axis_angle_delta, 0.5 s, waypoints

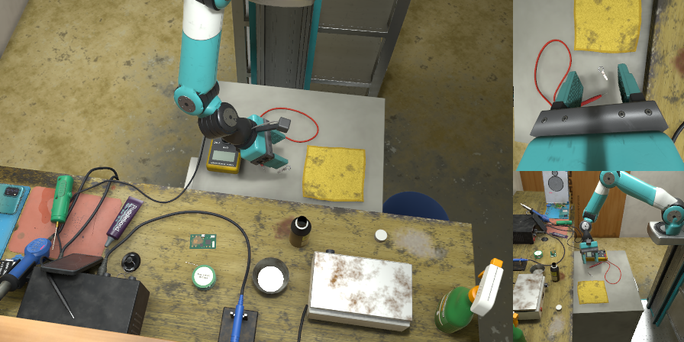R 631 -68 816, -12 67 -73, 98 19 1, 58. Camera 1203 -37 1814, -46 -7 -89, -12 99 -1

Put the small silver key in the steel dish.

position: 0.5 1.1 -2.9; rotation: -0.39 0.16 0.90 1.9
